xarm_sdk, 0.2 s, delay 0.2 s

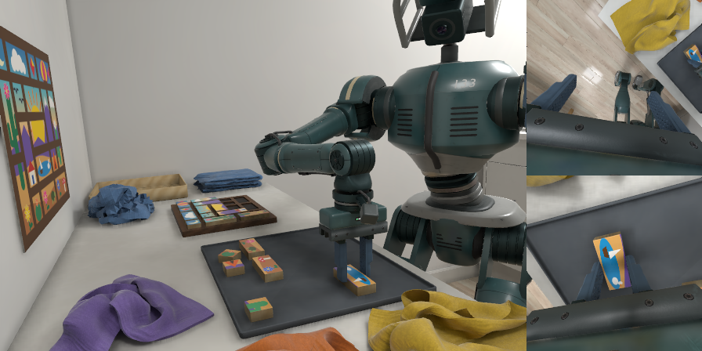R 457 -21 29, 1 0 -100, 87 -50 1, 36. L 393 283 295, 0 0 -100, 0 -100 0, 110. Base. Camera 1042 314 338, -72 -67 -18, -67 74 -6
right.set_servo_cartesian([457.5, -21.0, 29.2, 179.7, -0.2, 60.1])
right.set_gripper_position(279)
left.set_servo_cartesian([393.2, 282.5, 295.5, 180.0, 0.0, 0.1])
left.set_gripper_position(850)
base.move(0.0, 0.0, 0.0)

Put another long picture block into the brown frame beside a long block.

right.set_servo_cartesian([455.8, -25.7, 59.1, 180.1, 0.1, 60.1])
right.set_gripper_position(241)
left.set_servo_cartesian([393.5, 282.4, 295.3, 180.0, 0.0, 0.1])
base.move(-0.2, 0.0, 0.0)
